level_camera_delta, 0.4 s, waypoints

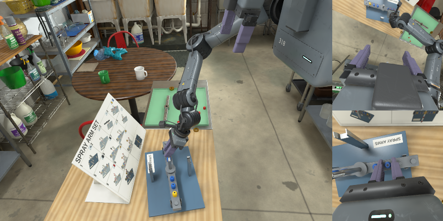R -57 758 641, -50 86 -7, -13 1 99, 23. L 163 233 586, -17 98 11, -13 -13 98, 94. Base. Camera 1687, -5 63 78, 100 8 0

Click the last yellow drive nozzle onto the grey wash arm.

R504457531500501500510 L500500500 B500500500
